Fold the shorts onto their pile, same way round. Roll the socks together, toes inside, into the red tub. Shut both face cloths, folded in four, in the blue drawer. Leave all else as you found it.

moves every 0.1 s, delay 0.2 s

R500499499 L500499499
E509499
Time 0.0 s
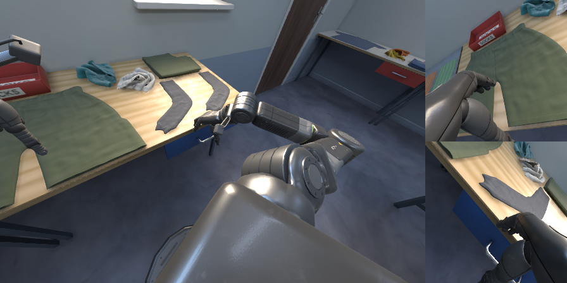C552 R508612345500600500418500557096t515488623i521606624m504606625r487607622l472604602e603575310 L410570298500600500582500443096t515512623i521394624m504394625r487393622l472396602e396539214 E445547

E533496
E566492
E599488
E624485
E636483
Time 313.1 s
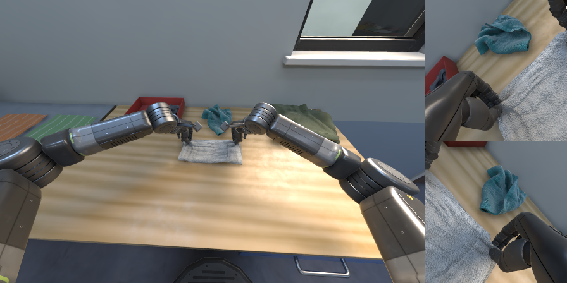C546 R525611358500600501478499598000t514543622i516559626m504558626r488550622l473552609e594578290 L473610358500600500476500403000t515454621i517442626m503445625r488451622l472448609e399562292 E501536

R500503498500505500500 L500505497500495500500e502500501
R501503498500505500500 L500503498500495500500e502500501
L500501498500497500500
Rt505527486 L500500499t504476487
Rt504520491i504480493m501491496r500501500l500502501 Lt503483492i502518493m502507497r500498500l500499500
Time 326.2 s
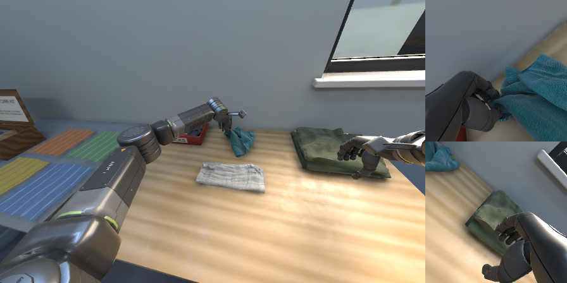C538 R596587322501600509513491599052t515514624i521580625m504580625r488580622l472582609e622570226 L511606408503600509470510405001t517455621i521439625m504440625r488445622l473443609e441561330 E528530

L502472493504500499500
L503469492504500499500e496487500
L503468491504500499500e496486500
L503466490504500498500e496486500
L503465490503500498500
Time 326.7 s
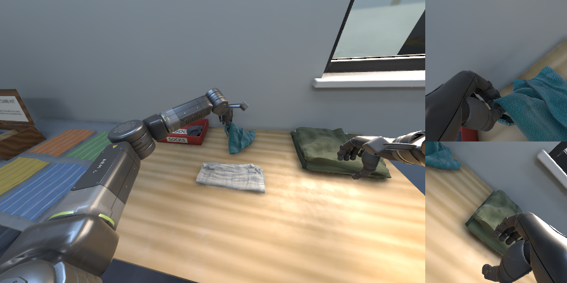C538 R596587322501600509513491599052t515514624i521580625m504580625r488580622l472582609e622570226 L513594405505599516470516406000t517455621i521439625m504440625r488446622l473444609e438557329 E528530

L503464490503500499500
L502465489504500499500m501511495
L501465490504500499500
L500466490504500499500
L499466491504500499500
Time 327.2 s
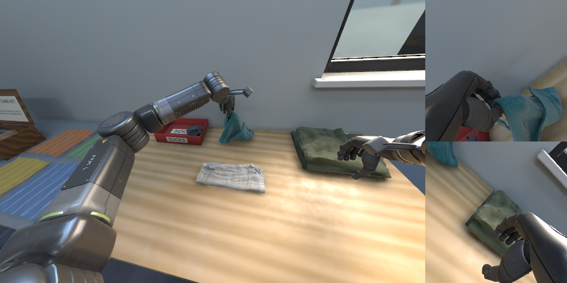C538 R596587322501600509513491599052t515514624i521580625m504580625r488580622l472582609e622570226 L514575400507597523470524407000t517455621i521439626m505440625r488446622l473444609e435550329 E528530

L498467492504500499500e498486498
L498465492504500498500e496485497
L497464492504500498500
L497464492504500499500
L497463492504500499500
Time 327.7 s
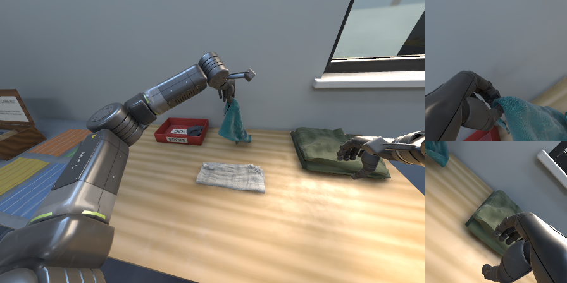C538 R596587322501600509513491599052t515514624i521580625m504580625r488580622l472582609e622570226 L514559397509595529471530409000t517455621i521439626m505440625r488446622l473444609e434544328 E528530

L497464491504500499500
L496466491504500499500l500501500
L495468490504500499500
L495472490504500499500
L495475489504500498500e493490496
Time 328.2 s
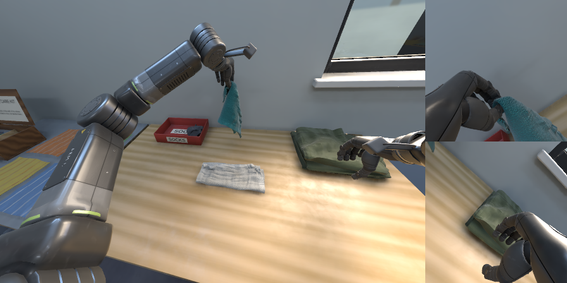C538 R596587322501600509513491599052t515514624i521580625m504580625r488580622l472582609e622570226 L512542394511593535472537412000t517454621i521439626m505440626r488446622l473444609e433538327 E528530

L494479488503500499500
L492482487502500499500m500511495
L491485485
L488487483
L485487481
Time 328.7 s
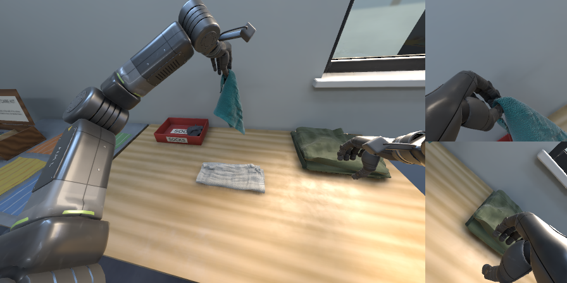C538 R596587322501600509513491599052t515514624i521580625m504580625r488580622l472582609e622570226 L509531388513591540473542414000t517454621i521438626m504440626r488446622l473445609e429534325 E528530

L482488479
L481489477
L479491476
L477492475
L476494473e478498490
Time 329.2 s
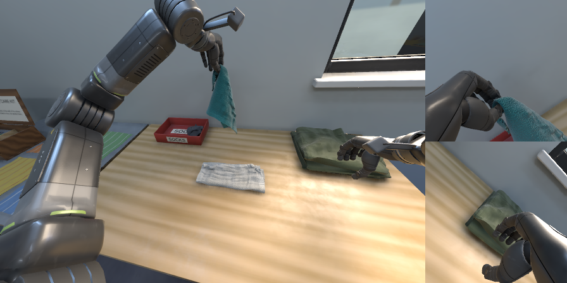C538 R596587322501600509513491599052t515514624i521580625m504580625r488580622l472582609e622570226 L500525377513590540473543414000t517454621i521438626m504440626r488446622l473445609e420533322 E528530

L477495474
L485497483
L494499493
hold
hold
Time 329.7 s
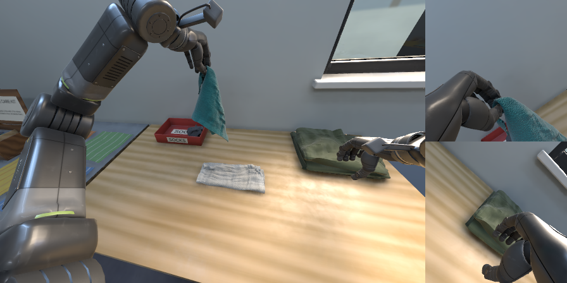C538 R596588322501600509513491599052t515514624i521580625m504580625r488580622l472582609e623570227 L491524368513590541473543414000t517454621i521438626m504440626r488446622l473445609e412533318 E528530

hold
hold
hold
hold
hold
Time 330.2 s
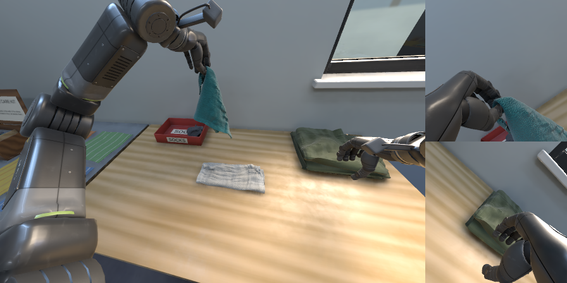C538 R596588322501600509513491599052t515514624i521580625m504580625r488580622l472582609e622570226 L491524368513591540472542414000t517454621i521438626m504440626r488446622l473445609e412533318 E528530

B499505503
B496515510
B492527519
B489538528
B486547534
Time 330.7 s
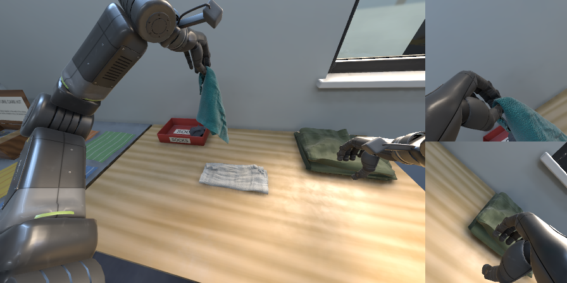C538 R595588322500600509513491599052t515514624i521580625m504580625r488580622l472582609e622570225 L491524368512591540472542414000t517454621i521438626m504440626r488446622l473445609e412533319 E528530

B484554539
B482557541
B482560543
B482559542
B483556541
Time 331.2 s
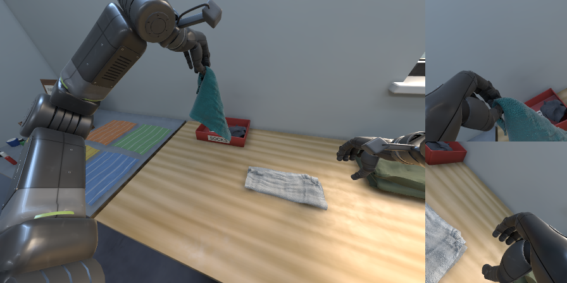C538 R596588322501600509513491599052t515514624i521580625m504580625r488580622l472582609e626570223 L491524368513591540472542414000t517454621i521439626m504440626r488446622l473445609e417533318 E528530

B485549537
B487542531
B490532523
B494521515
B498508506
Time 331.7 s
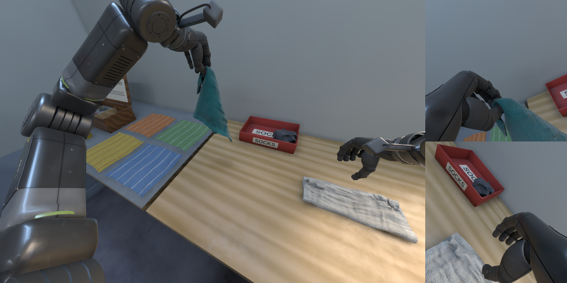C538 R597587322502600509513491599052t515514624i521580625m504580625r488580622l472582609e624570226 L492524368513591540472542414000t516454621i521439626m504439626r488446622l473445609e414533318 E528530

hold
hold
hold
hold
hold
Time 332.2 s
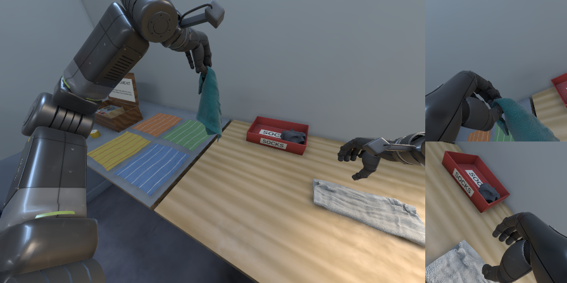C538 R596588322501600509513491599052t515514624i521580625m504580625r488580622l472582609e622570226 L492524368513591540472542414000t516454621i521439626m504439626r488446622l473445609e411533318 E528530

hold
hold
hold
hold
E489498
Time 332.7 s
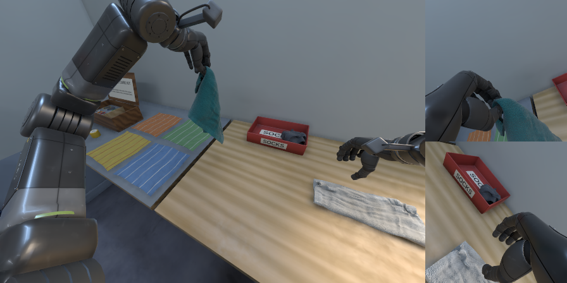C538 R596588322501600509513491599052t515514624i521580625m504580625r488580622l472582609e622570226 L491524368513591540472542414000t516454621i521439626m504439626r488446622l473445609e412533318 E528530

E465493
E439488
E427485
E437488
hold
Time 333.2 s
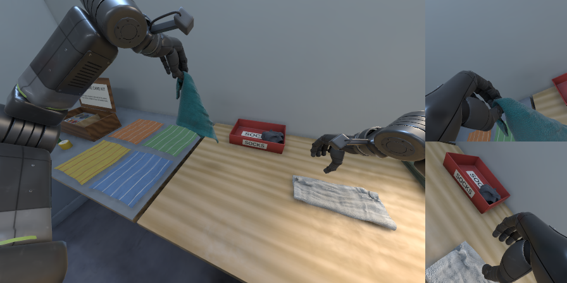C536 R575588339499600509493491599052t515514624i521580625m504580625r488580622l472582609e620571251 L463525363505591542490542410000t516454621i521439626m504439626r488446622l473445609e395534298 E516527

hold
hold
hold
hold
hold
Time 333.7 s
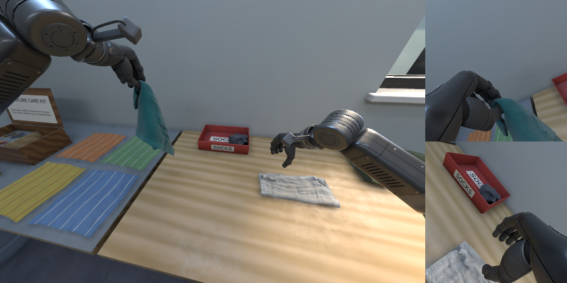C535 R559589348498600509480491598052t515514624i521580625m504580625r488580622l472582609e616571266 L445525357499591542502542409000t516454621i521439626m504439626r488446622l473445609e387534284 E509526

hold
hold
hold
hold
R499498496501502506500t500495500i500505500m500505500r500505500l500505500 L507498498500497500500
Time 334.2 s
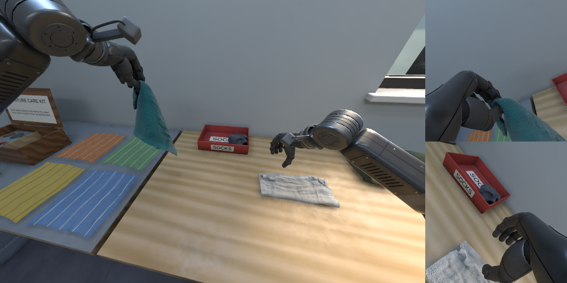C535 R559589348498600509480491598052t515514624i521580625m504580625r488580622l472582609e616571266 L445525357499591542502542409000t516454621i521439626m504439626r488446622l473445609e387534284 E509526

R498498493501504513500r500506500l501503500 L515498498500494500500
R498499492501504516500t500495500l501502500 L520499497500492500500
R499499492501504516500r500502500l500502500 L521499498500492500500
R498499492502505516500 L520498498500492500500
R497499492502505516500 L519498498500492500500
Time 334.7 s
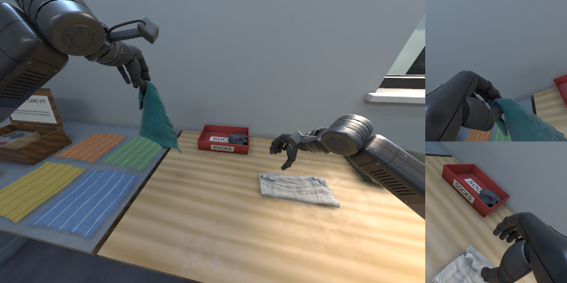C535 R558589346482598510486487598061t515509624i521585625m504585625r488586622l473586609e618574263 L451525356496591542510542410000t516454621i521439626m504439626r488446622l473445609e391532287 E509526

R497499492501504516500 L518499497501492500500t503477488
R497499492501504516500 L518499497501492501500
R497499492501505516500 L519498498500492501500
R497499492502505516500 L519498498500492500500m500512495r500501500e523487508
R497499492502504516500 L519499498500492500500e521484504
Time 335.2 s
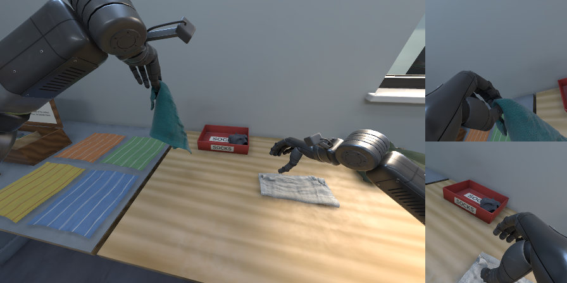C535 R555588343456589515499482598062t515508624i521585625m504585625r488586622l472588609e622580254 L460525356489590541522543412000t516454621i522439626m504439626r488446622l473445609e401527293 E509526

R496500492501504516500 L518499498500492500500e521481501
R496500492501504516500 L518499498500493500500i498521492e522481500
R496499493502505516500 L518499498500493500500e523480499
R496500492502505515500 L518499498500492500500e525481499
R496500492501504515500 L518499498500492500500m501512495l500501500e526481498
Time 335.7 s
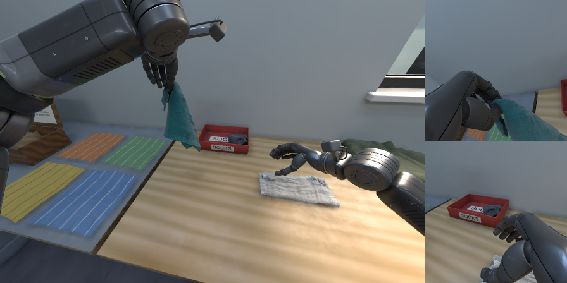C535 R553588339435573522512481598062t515508624i521585625m504585625r488586622l472588609e624585245 L470525355484591539534542416000t515454621i520439626m503439626r488447622l473445609e413518295 E509526

R495500492501504516500 L518499498500492500500e527482497
R495500493501505516500 L518498498500492499500t505476487m501513494e527483496
R495500492501505516500 L518499498500493499500r500501500e529484496
R495500492502504516500 L518499499500493500500i501521491e529484494
R495500492502504516500 L517498498500492500500e530486494
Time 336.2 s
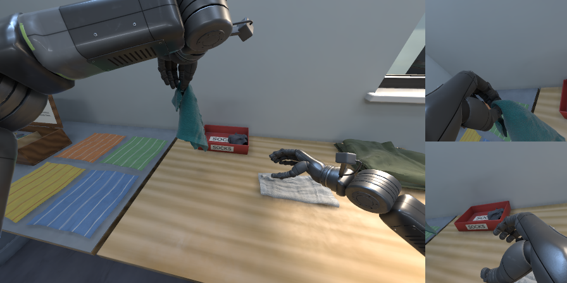C535 R550587336420552529525485596062t515508624i521585625m504585625r488586622l472588609e625590237 L479525355479591536546542422000t514455621i519439626m503440626r488447622l473446609e426509294 E509526

R494501492502505516500 L517498498500492500500e531487493
R494501492501505516500 L517499498500492500500e531489493
R493500492501504516500 L517499499501492500500e532490492
R494500492501504515500 L517499498500493500500e533492492
R493501492502505515500 L518499498500493500500e534495492
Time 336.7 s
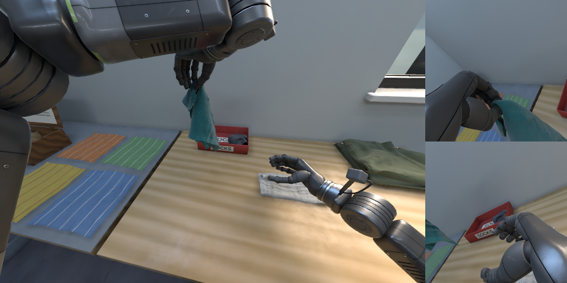C535 R547587333411526537536491593062t515508624i521585625m504585625r488586622l472588609e622601230 L488525355474591533556542429000t514455621i520440626m503440626r488448622l473446609e441502291 E509526

R494500493502505516500 L518499498500492500500e534500495
R494500493501504515500 L516499499501492500500e531504498
R496499495501503509500 L509499499
hold
R498499499500500501500 L498499499500500499500
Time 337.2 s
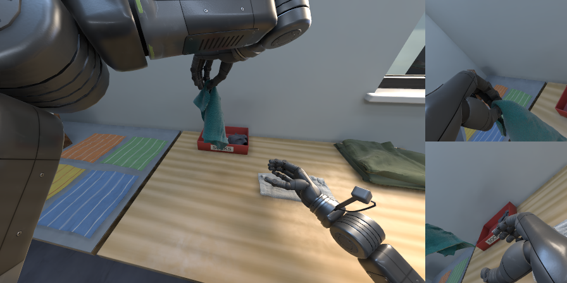C535 R545587330410501545545500590062t515508624i521585625m504585625r488586622l472588609e610616222 L497525354469590529565543437000t514455621i520440626m503440626r488448622l473446609e457501288 E509526

hold
hold
hold
hold
R498499500 L498499499
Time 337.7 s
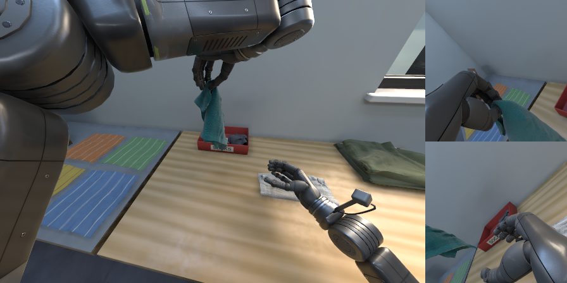C535 R545587330411500545545500589062t515508624i521585625m504585625r488586622l472588609e608618221 L498525354470591529566542437000t514455621i520440626m503440626r488448622l473446609e459501288 E509526

hold
hold
L498498499
hold
hold
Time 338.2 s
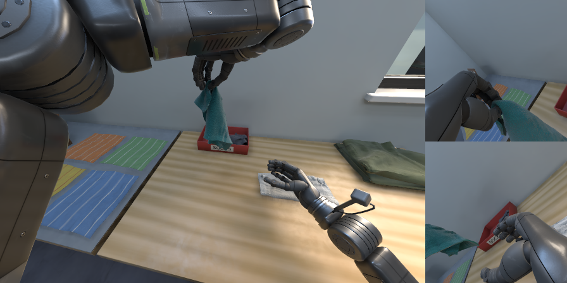C535 R545587330411500545545500589062t515508624i521585625m504585625r488586622l472588609e608618222 L498525355470591529566542437000t514455621i520440626m503440626r488448622l473446609e459501288 E509526

hold
hold
hold
hold
hold
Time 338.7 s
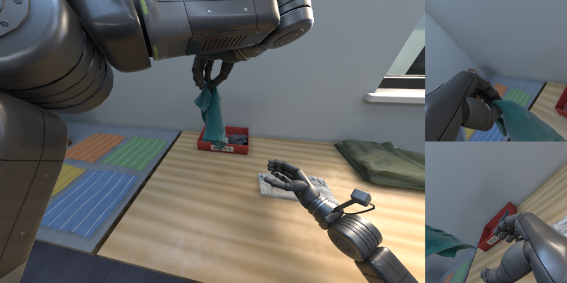C535 R545587330411500545545500589062t515508624i521585625m504585625r488586622l472588609e608618222 L497525355470591529566542437000t514455621i520440626m503440626r488448622l473446609e459501288 E509526

hold
hold
hold
hold
hold
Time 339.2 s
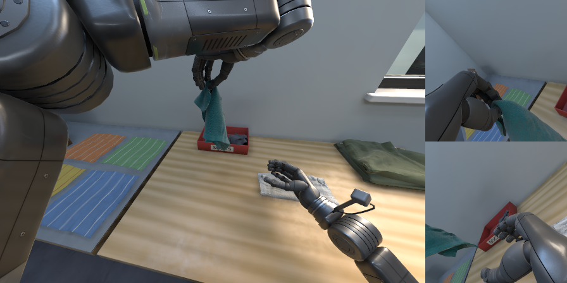C535 R545587330411500545545500589062t515508624i521585625m504585625r488586622l472588609e608618222 L497525355470591529566542437000t514455621i520440626m503440626r488448622l473446609e459501288 E509526

hold
hold
hold
hold
hold
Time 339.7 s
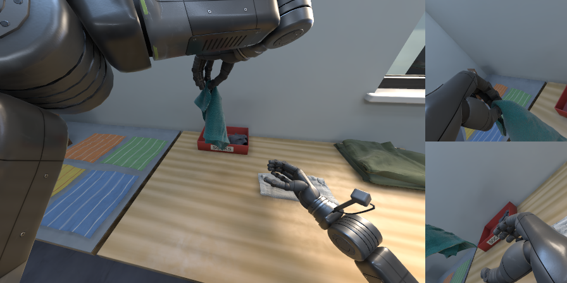C535 R545587330411500545545500589062t515508624i521585625m504585625r488586622l472588609e608618222 L497525355470591529566542437000t514455621i520440626m503440626r488448622l473446609e459501288 E509526

hold
hold
hold
hold
hold
